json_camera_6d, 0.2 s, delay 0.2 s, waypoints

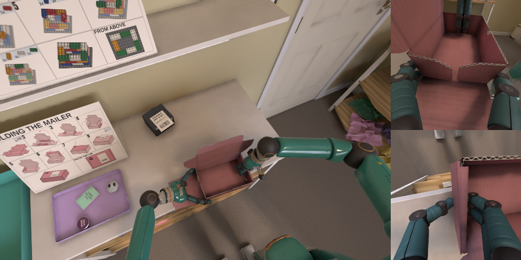R 224 185 888, -14 53 83, -94 20 -28, 4, tips 0 -11 142, 12 11 144, -12 10 144. L 25 240 856, 83 -9 55, 39 80 -46, 126, tips 0 78 144, 12 -78 145, -12 -76 146. Base. Camera 891, -1 -49 -87
{"right": {"position": [0.224, 0.185, 0.888], "rotation": [0.320, 0.822, -0.471, -0.937, 0.202, -0.284], "gripper": 0.004, "thumb": [0.000, -0.011, 0.142], "index": [0.012, 0.011, 0.144], "middle": [-0.012, 0.010, 0.144]}, "left": {"position": [0.025, 0.240, 0.856], "rotation": [0.393, -0.596, -0.700, 0.390, 0.797, -0.461], "gripper": 0.126, "thumb": [0.000, 0.078, 0.144], "index": [0.012, -0.078, 0.145], "middle": [-0.012, -0.076, 0.146]}, "base": [0.000, 0.000, 0.000]}

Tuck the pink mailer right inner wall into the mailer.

{"right": {"position": [0.222, 0.182, 0.888], "rotation": [0.337, 0.817, -0.467, -0.923, 0.188, -0.336], "gripper": 0.000, "thumb": [0.000, 0.007, 0.134], "index": [0.012, -0.005, 0.138], "middle": [-0.012, -0.005, 0.137]}, "left": {"position": [0.028, 0.242, 0.855], "rotation": [0.386, -0.602, -0.699, 0.407, 0.791, -0.457], "gripper": 0.126, "thumb": [0.000, 0.075, 0.145], "index": [0.012, -0.075, 0.146], "middle": [-0.012, -0.075, 0.147]}, "base": [0.000, 0.000, 0.000]}
